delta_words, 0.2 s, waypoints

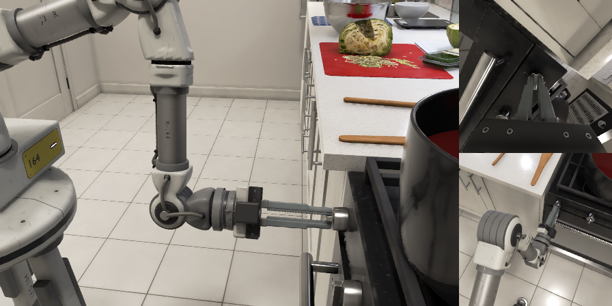R 141 376 514, 99 0 -16, 9 -84 53, 9. Camera 1209, -1 45 89, 100 1 0

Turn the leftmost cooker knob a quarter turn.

R left 1 up 1 away 1 tipaway 23 tipright 4 close 9
